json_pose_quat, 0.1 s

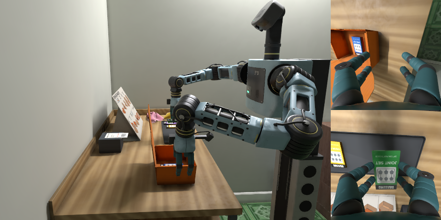R 438 -357 112, 0 -1 -100, -7 100 -1, 49, tips 19 -32 130, 19 33 131, -19 33 131, -19 -32 131. L 465 297 130, 1 -38 -93, -3 93 -38, 67, tips 19 41 131, 19 -42 131, -19 -42 131, -19 42 131. Base. Camera 547 1083 490, -3 -98 -22, -100 4 -1
{"right": {"position": [0.438, -0.357, 0.112], "rotation": [0.000, -0.037, 0.999, -0.004], "gripper": 0.049, "thumb": [0.019, -0.032, 0.130], "index": [0.019, 0.033, 0.131], "middle": [-0.019, 0.033, 0.131], "ring": [-0.019, -0.032, 0.131]}, "left": {"position": [0.465, 0.297, 0.130], "rotation": [0.004, -0.015, 0.981, -0.191], "gripper": 0.067, "thumb": [0.019, 0.041, 0.131], "index": [0.019, -0.042, 0.131], "middle": [-0.019, -0.042, 0.131], "ring": [-0.019, 0.042, 0.131]}, "base": [0.000, 0.000, 0.000]}

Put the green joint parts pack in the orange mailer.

{"right": {"position": [0.445, -0.279, 0.117], "rotation": [0.001, -0.032, 0.999, 0.000], "gripper": 0.034, "thumb": [0.019, -0.020, 0.128], "index": [0.019, 0.012, 0.126], "middle": [-0.019, 0.013, 0.126], "ring": [-0.019, -0.013, 0.126]}, "left": {"position": [0.465, 0.296, 0.130], "rotation": [0.005, -0.015, 0.981, -0.192], "thumb": [0.019, 0.042, 0.131], "middle": [-0.019, -0.042, 0.132]}}
